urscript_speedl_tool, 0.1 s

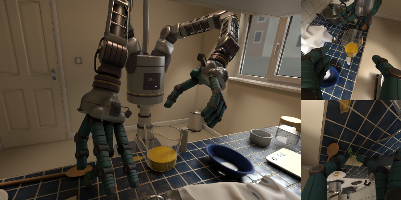R -176 328 402, -17 92 -36, 74 -12 -67, 42, tips 0 -36 232, 37 162 209, 0 34 234, -37 163 208. L 156 203 594, -54 70 -46, -64 0 77, 165, tips 0 98 232, 37 -95 235, 0 -95 235, -37 -95 235. Camera 401, 1 28 96, 100 -3 0

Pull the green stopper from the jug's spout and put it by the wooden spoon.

speedl(in_tool([-0.063, 0.020, -0.145, 0.00, 0.00, 0.00]), a=5) # right
rq_move(163) # right
set_thumb([0.000, -0.048, 0.000]) # right
set_index([0.000, 0.000, 0.000]) # right
set_middle([0.000, 0.055, 0.000]) # right
set_ring([0.000, 0.000, 0.000]) # right
speedl(in_tool([0.000, 0.000, 0.000, 0.00, 0.00, 0.00]), a=5) # left
rq_move(46) # left
set_thumb([0.000, 0.000, 0.000]) # left
set_index([0.000, 0.000, 0.000]) # left
set_middle([0.000, 0.000, 0.000]) # left
set_ring([0.000, 0.000, 0.000]) # left
